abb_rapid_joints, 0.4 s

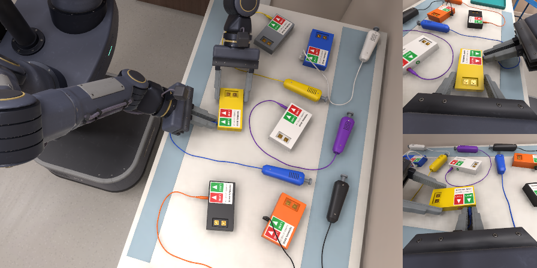R joints 13 42 30 127 32 -47 124, 521 -98 816, 79 15 -59, 19 -98 0, 9. L joints -3 49 3 90 47 38 67, 554 -16 820, 15 -77 -63, -98 -19 0, 63. Torso joints 410. Base. Camera 589 -433 1626, -9 34 -94, 96 28 1
T_ROB_R: MoveAbsJ [12.9,42.4,29.7,127.0,32.0,-47.1,123.8], vmax, fine, tool0;
T_ROB_R: g_MoveTo 9.0;
T_ROB_L: MoveAbsJ [-3.3,49.4,3.2,89.8,47.2,38.1,67.0], vmax, fine, tool0;
T_ROB_L: g_MoveTo 63.0;
Set_torso [409.5];
Set_base [0.0,0.0,0.0];

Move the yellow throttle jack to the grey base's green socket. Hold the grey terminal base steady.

T_ROB_R: MoveAbsJ [12.9,42.1,29.8,127.3,32.2,-47.1,123.9], vmax, fine, tool0;
T_ROB_R: g_MoveTo 20.4;
T_ROB_L: MoveAbsJ [-3.5,49.3,3.2,89.8,47.4,37.7,67.1], vmax, fine, tool0;
T_ROB_L: g_MoveTo 77.3;
